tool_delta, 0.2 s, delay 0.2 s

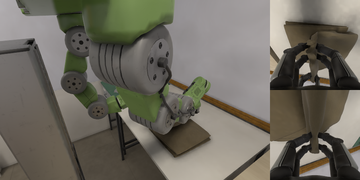R 318 556 763, -2 92 38, -49 -34 80, 4, tips 19 -10 146, 18 10 145, -18 7 145, -18 -11 143. L 149 556 672, 26 97 1, -48 12 87, 2, tips 18 1 146, 18 -16 145, -18 -13 144, -18 7 144. Base. Camera 684, -3 44 90, 100 6 0

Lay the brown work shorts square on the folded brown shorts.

R501467501501501499496t499525486i500466478m500469480r500528484 L505471516502500500499t501476484i500535480m500532481r500472482 B500500500
